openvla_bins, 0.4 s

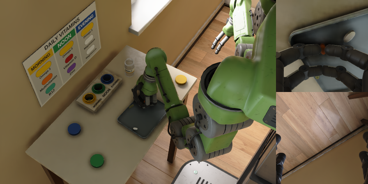R 451 -233 1616, 0 60 80, -93 30 -23, 126, tips 18 -74 147, 18 74 147, -18 74 147, -18 -74 147. L 17 47 1387, -21 69 70, 55 67 -50, 4, tips 18 11 130, 18 -9 131, -18 -5 130, -18 7 130. Base. Camera 1144, 0 -60 -80

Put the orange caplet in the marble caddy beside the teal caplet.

128 128 128 128 128 128 255 128 128 128 128 128 128 128 128 128 128 128 128 115 117 114 128 128 128 0 128 127 128 128 130 127 128 129 128 128 126 127 128 128 128
